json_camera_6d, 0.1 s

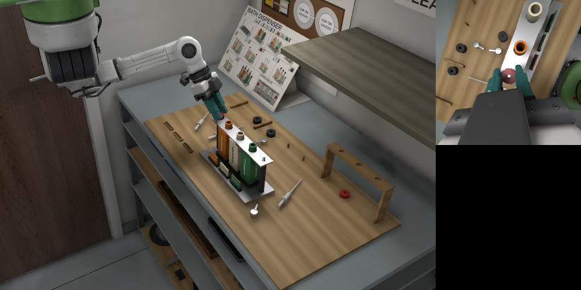R 6 -102 1414, 44 83 35, -48 54 -69, 27. Base. Camera 950, 0 -79 -61
{"arm": {"position": [0.006, -0.102, 1.414], "rotation": [0.761, -0.135, -0.634, -0.480, 0.540, -0.691], "gripper": 0.027}, "base": [0.000, 0.000, 0.000]}

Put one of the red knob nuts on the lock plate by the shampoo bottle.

{"arm": {"position": [0.005, -0.102, 1.414], "rotation": [0.763, -0.132, -0.633, -0.481, 0.537, -0.693], "gripper": 0.039}, "base": [0.000, 0.000, 0.000]}
